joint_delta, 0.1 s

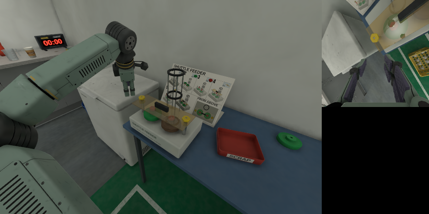R joints -46 110 68 96 87 93 38, 793 -54 228, 43 -1 -90, -90 3 -43, 47. Torso joints 619. Base. Camera 239 -27 513, 76 -25 -59, -31 -95 0

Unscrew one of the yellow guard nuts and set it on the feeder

R571504522401473550816501 B500500500
